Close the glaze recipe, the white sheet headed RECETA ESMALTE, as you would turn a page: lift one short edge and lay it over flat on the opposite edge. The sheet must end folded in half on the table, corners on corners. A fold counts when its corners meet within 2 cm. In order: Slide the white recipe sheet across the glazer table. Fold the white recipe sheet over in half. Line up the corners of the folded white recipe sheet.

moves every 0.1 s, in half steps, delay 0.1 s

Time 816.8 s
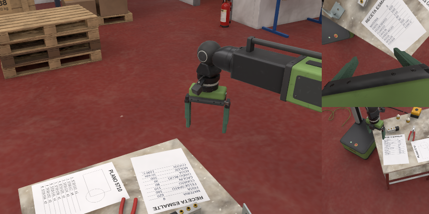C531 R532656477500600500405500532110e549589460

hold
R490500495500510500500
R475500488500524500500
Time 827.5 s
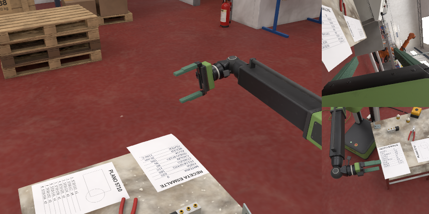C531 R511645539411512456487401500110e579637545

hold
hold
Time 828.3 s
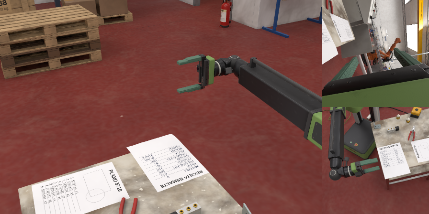C531 R511638541410500456500400500110e580638547

R500540500e500540500
R500550500e500548500
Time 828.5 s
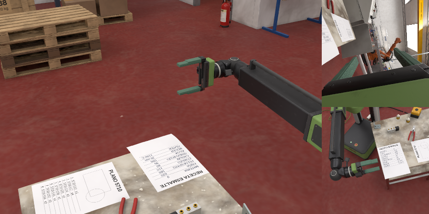C531 R511641541410500456500400500110e580640547

R500560500e500554500
R500570500e500556500
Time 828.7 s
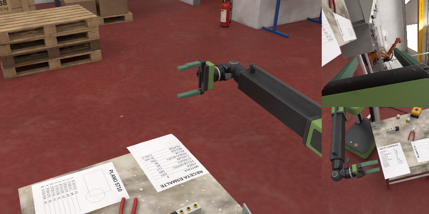C531 R511645541410500456500400500110e580644547

R500568500e500556500
R500566500e500556500
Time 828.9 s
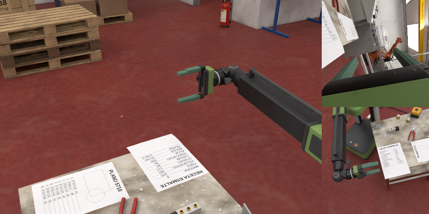C531 R511651541410501456499400500110e580649547

R500562500e500556500
R500564500e500556502
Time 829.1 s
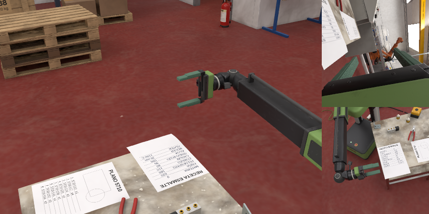C531 R511656541410501456499400500110e580654547

R500562500e500556502
R500562500e500556502
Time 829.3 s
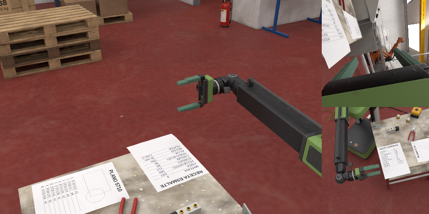C531 R511661541410502456498400500110e580659547

R500562500e500556502
R500562500e500556502
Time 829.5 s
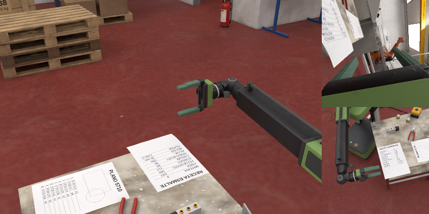C531 R511666541410502456498400500110e580664547

R500562500e500556502
R500560500e500556502
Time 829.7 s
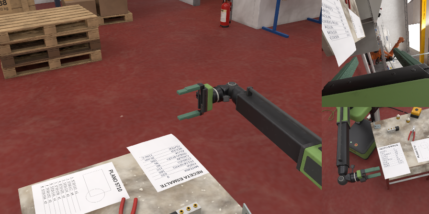C531 R511671541410502456498400500110e580669547

R500560500e500556502
R500562500e500556502
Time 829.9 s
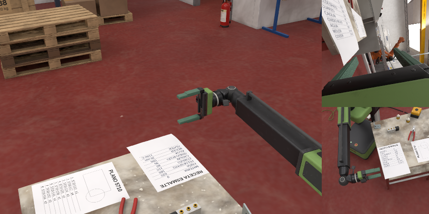C531 R511676541410502456498400500110e580674547

R500560500e500556502
R500562500e500556502
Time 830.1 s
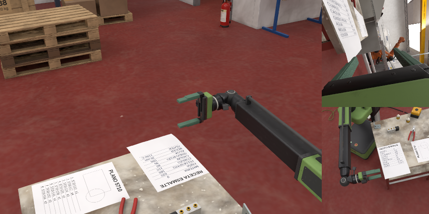C531 R511681541410502456498400500110e580679547

R500560500e500556502
R500562500e500556502
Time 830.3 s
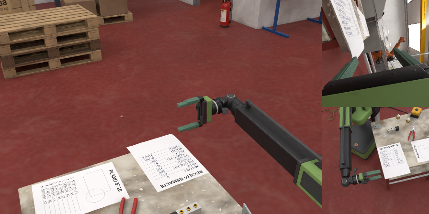C531 R511686541410502456498400500110e580684547

R500562500e500556502
R500562500e500556502
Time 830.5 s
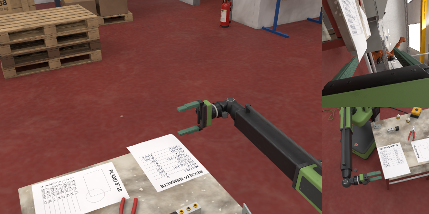C531 R511691541410502456498400500110e580689547

R500560500e500556502
R500554500e500556502
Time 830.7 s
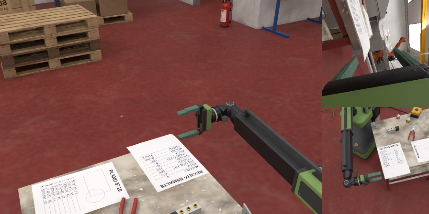C531 R511696541410502456498400500110e580694547

R500544500e500552502
R500534500e500540502
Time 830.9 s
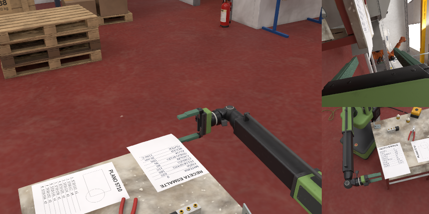C531 R511701541410501456499400500110e580699547

R500520500
hold
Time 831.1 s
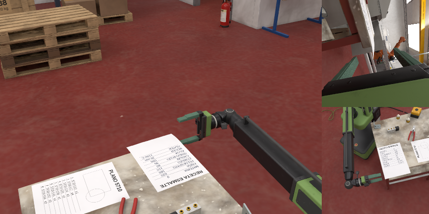C531 R511704541410500456500400500110e580703547

hold
hold
R471500485500500500460
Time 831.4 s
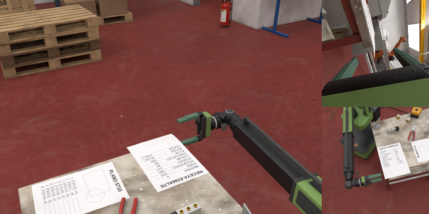C531 R511704541410500456500400500110e580704547

R441500469500500500460
R414500455500500500460
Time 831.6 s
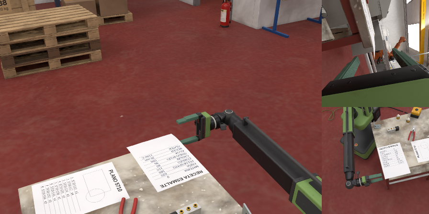C531 R509704540410500456500400500095e579704547

R410500454500500500462
R412500456
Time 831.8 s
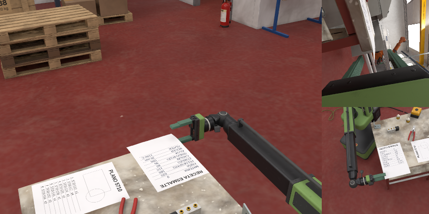C531 R501704536410500456500400500066e573704543

R420500459
R435500466
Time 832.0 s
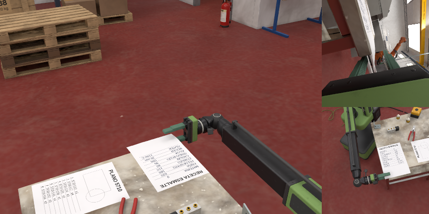C531 R494704532410500456500400500050e566704540

R450500474
R471500485
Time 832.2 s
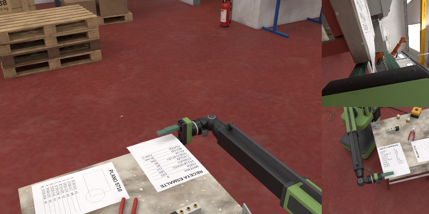C531 R488704529410500456500400500050e560704537

hold
hold
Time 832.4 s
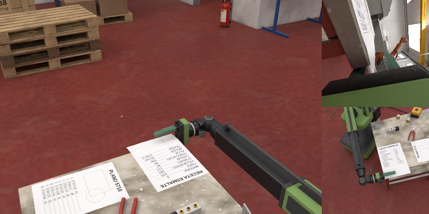C531 R486704528410500456500400500050e558704536

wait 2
R500500500500500500460
R500500500500500500460
R500500500500500500460
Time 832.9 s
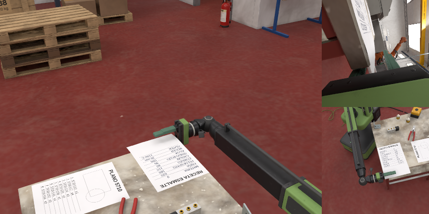C531 R485704528410500456500400500050e557704535

hold
hold
R500500500500500500460
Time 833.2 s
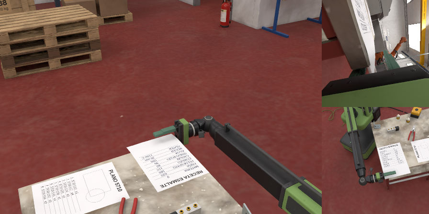C531 R485704528410500456500400500048e557704535

R500500500500500500467
hold
